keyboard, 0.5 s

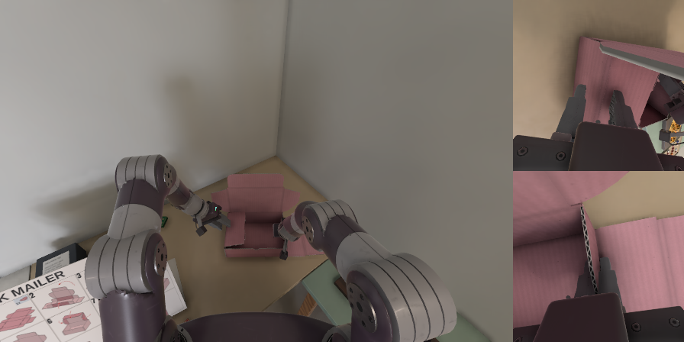R 112 802 470, 0 88 47, 100 0 0, 7. L -129 733 460, 52 85 8, 85 -53 2, 32. Base. Camera 822, 0 69 72, 100 0 0

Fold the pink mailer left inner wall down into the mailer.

R> x7 L> d16 f24 k2 e1 j27
